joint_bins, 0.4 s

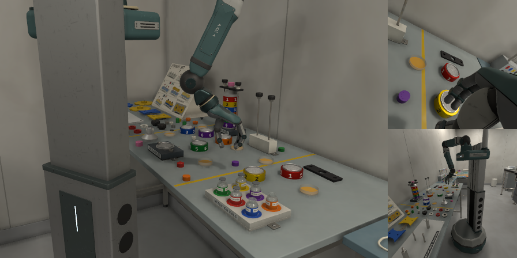R joints 65 79 126 -65 2, 217 -305 101, 3 -2 -100, 39 -92 4, 30, tips 15 24 125, 24 69 125, 7 69 125. Torso joints 980. Base. Camera -742 -731 444, 83 48 -27, 51 -86 1

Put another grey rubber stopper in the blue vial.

72 133 136 116 131 79 128 128 128 128 128 128 128 128 128 128 128 128 128
